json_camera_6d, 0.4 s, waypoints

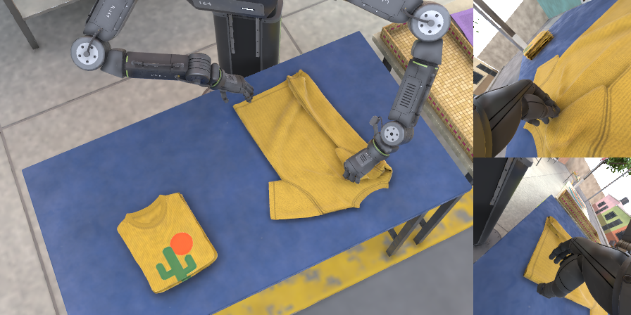R -2 -184 1666, 8 55 83, 95 -28 10, 48, tips 12 9 104, 18 69 105, 3 70 105, -11 70 102, -23 72 92. L 330 44 1592, -2 46 89, 89 -40 22, 0, tips 11 -40 104, 17 -44 106, 4 -43 105, -10 -39 102, -23 -40 92. Base. Camera 2268, -4 -44 -90
{"right": {"position": [-0.002, -0.184, 1.666], "rotation": [-0.287, -0.786, 0.548, 0.955, -0.282, 0.096], "gripper": 0.048, "thumb": [0.012, 0.009, 0.104], "index": [0.018, 0.069, 0.105], "middle": [0.003, 0.070, 0.105], "ring": [-0.011, 0.070, 0.102], "little": [-0.023, 0.072, 0.092]}, "left": {"position": [0.330, 0.044, 1.592], "rotation": [-0.458, -0.792, 0.403, 0.889, -0.400, 0.223], "gripper": 0.000, "thumb": [0.011, -0.040, 0.104], "index": [0.017, -0.044, 0.106], "middle": [0.004, -0.043, 0.105], "ring": [-0.010, -0.039, 0.102], "little": [-0.023, -0.040, 0.092]}, "base": [0.000, 0.000, 0.000]}

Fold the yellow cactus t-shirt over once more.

{"right": {"position": [-0.002, -0.184, 1.666], "rotation": [-0.287, -0.786, 0.548, 0.955, -0.282, 0.096], "gripper": 0.048, "thumb": [0.013, 0.009, 0.104], "index": [0.018, 0.069, 0.105], "middle": [0.003, 0.069, 0.105], "ring": [-0.011, 0.070, 0.102], "little": [-0.023, 0.072, 0.092]}, "left": {"position": [0.321, 0.045, 1.585], "rotation": [-0.455, -0.798, 0.395, 0.872, -0.310, 0.379], "gripper": 0.000, "thumb": [0.015, -0.060, 0.096], "index": [0.016, -0.029, 0.100], "middle": [0.004, -0.038, 0.103], "ring": [-0.010, -0.039, 0.102], "little": [-0.023, -0.041, 0.092]}, "base": [0.000, 0.000, 0.000]}
